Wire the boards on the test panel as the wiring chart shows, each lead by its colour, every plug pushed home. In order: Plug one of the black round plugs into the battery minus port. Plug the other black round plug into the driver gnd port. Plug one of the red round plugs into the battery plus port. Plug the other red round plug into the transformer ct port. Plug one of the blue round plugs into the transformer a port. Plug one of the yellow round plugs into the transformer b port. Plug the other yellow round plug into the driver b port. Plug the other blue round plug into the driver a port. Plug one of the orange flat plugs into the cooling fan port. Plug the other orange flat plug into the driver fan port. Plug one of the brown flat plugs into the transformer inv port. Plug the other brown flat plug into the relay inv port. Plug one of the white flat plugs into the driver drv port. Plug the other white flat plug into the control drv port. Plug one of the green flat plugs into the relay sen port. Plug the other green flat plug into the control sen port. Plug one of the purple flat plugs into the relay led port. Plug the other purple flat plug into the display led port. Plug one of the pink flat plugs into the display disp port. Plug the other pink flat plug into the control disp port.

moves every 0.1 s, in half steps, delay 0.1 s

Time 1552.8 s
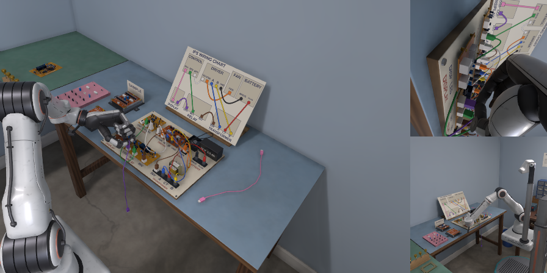C542 R446713464573542446562493578000t523563653i526576655m509561601r486557590l470556581e401617395

R498524494503500495500r500501496
R499524496t506521487m500500496r500501496l500501497
Rt507519489i505479487m500500496r500501496l500501497
Rm500500496r499501496l500501497
Rt507520488i505478486m500501497l500501497
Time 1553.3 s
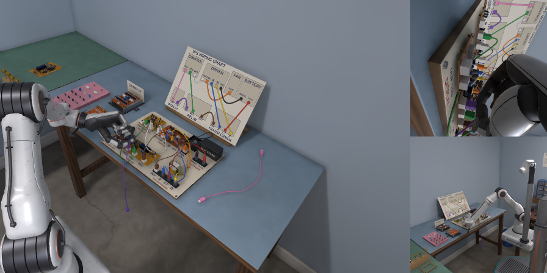C542 R447714464574543448562488578000t521563652i526577656m509562594r486558584l470558576e400617395

Ri505477486m500501498r499502498
Rt508521487i505477485m500502498r500502498
Ri505476485
R499518493t508520488i505477486r500501499
R499512493t506510494i503486492m500500503r500499502l501499502
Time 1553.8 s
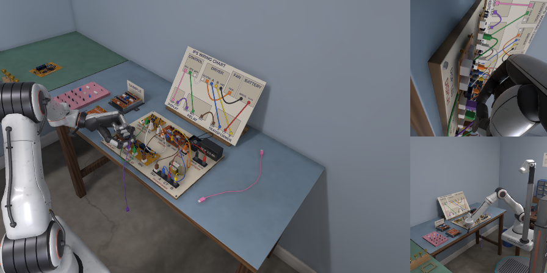C542 R447714464574543448562488578000t521563652i526577656m510564590r486560580l469559573e400617395

R499506493t504493500i500501498m499498511r500498506l501498505
Rt503483503i499509501m499498513r500497511l501498507
Rt503482504i498511501m500499511r500499506
Rt504485503i498510502m500499505r500500503l500499503
R498496501t501495501m500500502r500500503l500500502
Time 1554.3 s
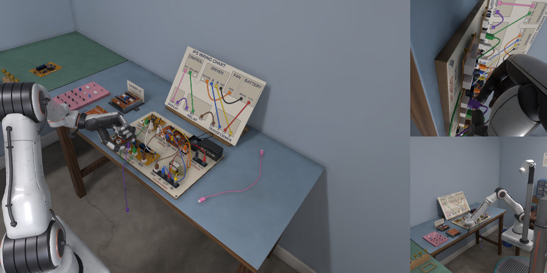C542 R446715464574542447562489578006t524547655i525587656m509562604r486557590l470556580e400618395

R491486508t500500499i499500500l500500502
R484478513t499503500i500498500m500501501r500500503l500500502
R481468515503500500500r500500502l500500502
R482460512504500502500t500501500i500498500l501500502
R480448514
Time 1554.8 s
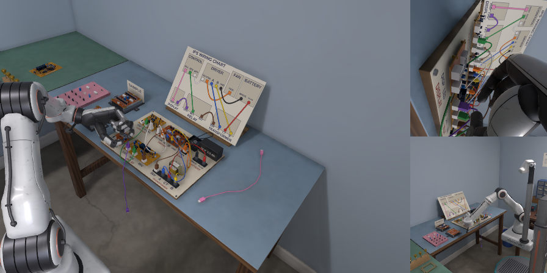C542 R443709467574542448562488578008t524546655i525588657m509562605r486557593l469556583e399618395

R479448512l501499501
R488468507
R497492500
hold
hold
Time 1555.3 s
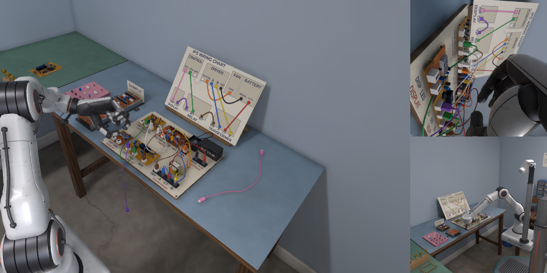C542 R440701469574543448562488578007t524546655i525588657m509562605r486557594l470555584e399615392

R470482473506490501500t500499500i500500499
R439470447510482502500
R427480426507476502500
R434510422500476500500
R440534420495478497500
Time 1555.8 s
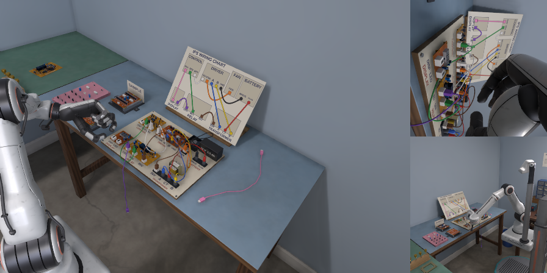C542 R428698458580546461550485585008t524545655i525588656m509562606r486557594l470555584e396608380

R444550424492480496500
R457570437489484496500
R469588456488488494500
R484600477489494496500
R494606489492500496500
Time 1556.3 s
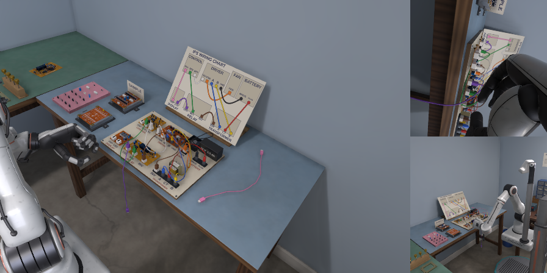C542 R416715443588538472534490594008t524545655i525588656m509562606r486557594l470555584e389607375

R502604496493502498500
R503604497494502499500
R502602499
R502602499500502503500
R506602501501504504500
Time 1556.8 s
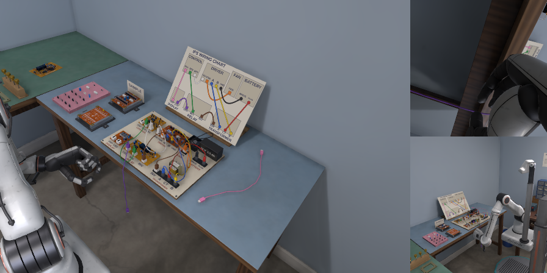C542 R416747443589534469536493593008t524545655i525588656m509562606r486557594l470555584e375629395

R510602502502504506500
R516598507505508506500
R522592511508510507500
R530584514509512508500
R533568515509512508500
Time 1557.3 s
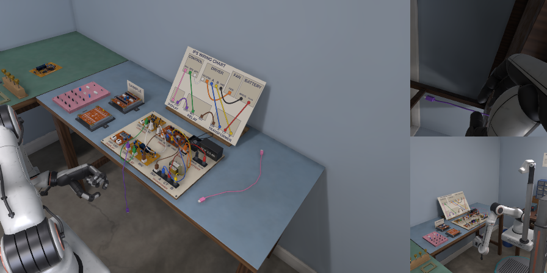C542 R419771444585538463543491590008t524545655i525588656m509562606r486557594l470555584e372646405

R520538509
R507512502
hold
R502496499501500502500
R502500499501502502500
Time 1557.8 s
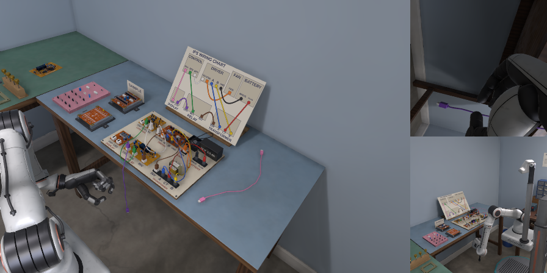C542 R423779446582542461547489587008t524545655i525588656m509562606r486557594l470555584e374654410

R506516501501514502500
R510532502503526503500
R514538504503532503500
R514540504503532503500
R517538505503532503500
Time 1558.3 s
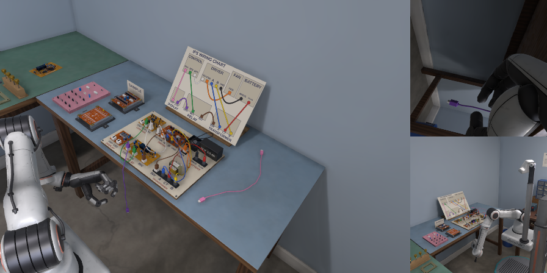C542 R424786446572544446564489576008t524545655i525588656m509562606r486557594l470555584e377661414

R519536505504532502500
R524534504504532502500
R528532503503532503500
R532526505503530503500
R538522505503530503500
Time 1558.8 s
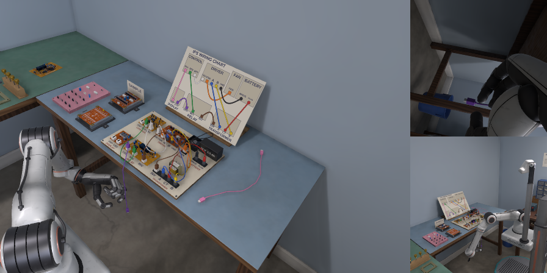C542 R429796447552547428584489553008t524545655i525588656m509562606r486557594l470555584e386676420

R541514503503532503500
R541508503503530503500
R525502503503518500500
hold
hold
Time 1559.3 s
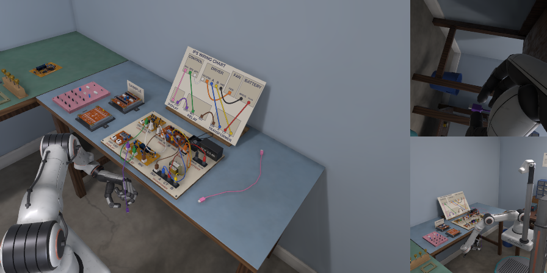C542 R437799447532549419594490531008t524545655i525588656m509562606r486557594l470555584e398685424

R499498498500498500500
R500498497
R512500493500500497500
R523500487502500496500
R523500481502500496500
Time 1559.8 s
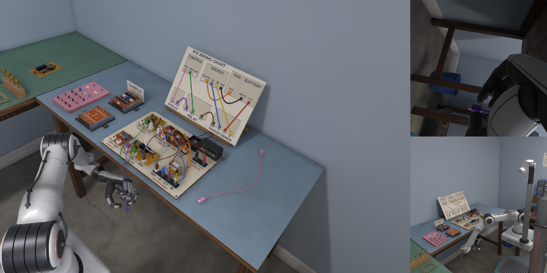C542 R440799446533548419594488532008t524545655i525588656m509562606r486557594l470555584e399685424

R516498479502500496500
R512500477
R509500480502500499500
R504498486
hold
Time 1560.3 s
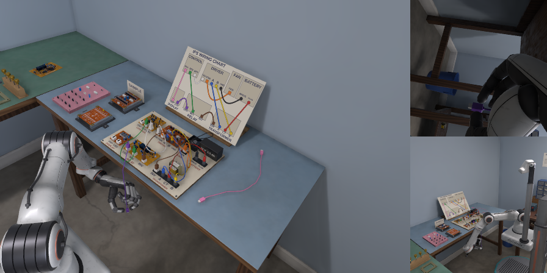C542 R443800441534549420594486532008t524545655i525588656m509562606r486557594l470555584e400682424

hold
hold
hold
Rt500503500i500498500
Rt500505500i501496500
Rt500505500i501495500
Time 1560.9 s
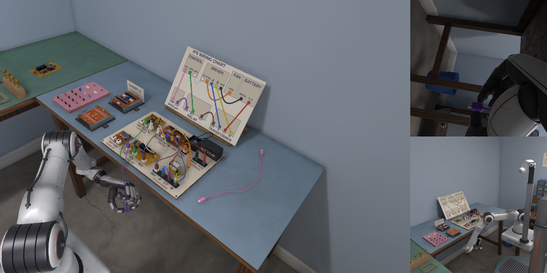C542 R443799441534549420594486532006t524547655i525587656m509562606r486557594l470555584e400682424

Rt500504500i501495500
Ri500495500
Rt500498500i499500500
Rt500503498i500496498m500500498r500500498l500500499
Rt501508495i502492495m500499495r500500496l501500496
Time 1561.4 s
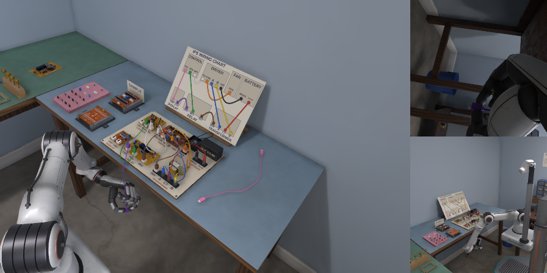C542 R443799441534549420594486532001t524550655i526582656m509562605r486557594l470555584e400682424

Rt501512494i502488494r500500496
Rm500500495r500500496l501501496
Rt501512495i502489495m500500495r500500496l501501496
Rr500500496
Rt502512495m500500496r500501496l500501497
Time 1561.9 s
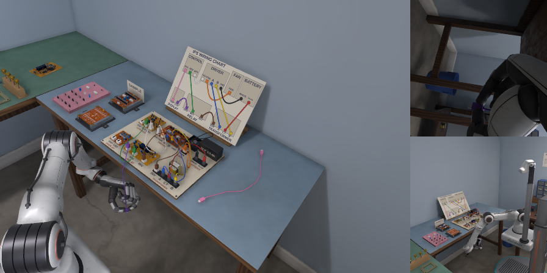C542 R443799441534549420594486532000t524552653i526580655m509562598r486557587l471556578e400682424

Ri502488495m500500496r499501496l500501497
hold
Ri502488494m500500496r499501496l500501497
hold
Rm500501497r500502498l500501498
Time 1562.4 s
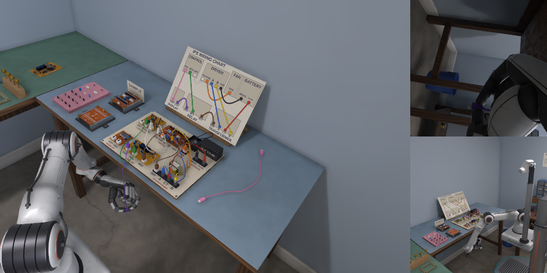C542 R443799441534549420594486532000t525552654i526580656m509562592r486558582l469558574e400682424

hold
R497496497500498500500m500502499r500502499l500501499
R485488491497484500500
R472478484496470501500t501513494r499502499
R464472481494462502500
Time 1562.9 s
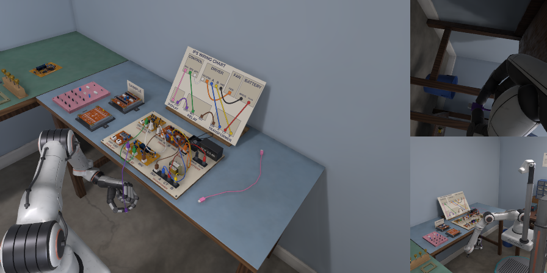C542 R441798440541547422591486539000t525552654i526580656m509564589r486560580l469559572e398680424

R465470482493462501500
R469466484494462499500
R470460486494464499500
R465440485494466499500
R459418487496470498500
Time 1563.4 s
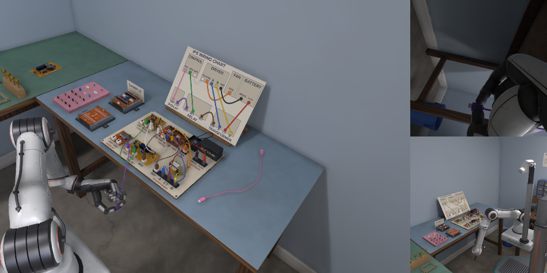C542 R433788437566543439571490569000t524552654i526580656m509564589r485561580l469559572e384664418

R462402492496472495500
R471396496496472495500
R474392500496472495500
R476394502498472494500
R478392502498474494500
